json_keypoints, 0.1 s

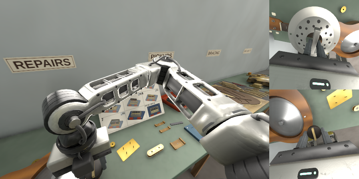R 284 -19 130, 0 -1 -100, -14 -99 1, 45. L 377 316 171, 0 0 -100, -12 -99 0, 17. Base. Camera 117 -49 441, 75 -48 -45, -54 -84 0
{"right": {"points": [284.2, -18.4, 249.7, 288.3, 12.7, 129.4, 279.4, -51.4, 130.0]}, "left": {"points": [376.8, 316.1, 290.8, 374.7, 297.8, 170.8, 379.3, 334.7, 170.8]}, "base": [0.0, 0.0, 0.000]}

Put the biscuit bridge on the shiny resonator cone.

{"right": {"points": [310.2, 24.5, 247.7, 314.2, 51.2, 127.6, 306.6, -3.1, 127.8]}, "left": {"points": [376.6, 316.0, 291.6, 375.6, 305.9, 171.6, 378.1, 326.2, 171.6]}, "base": [-0.1, 0.0, 0.000]}
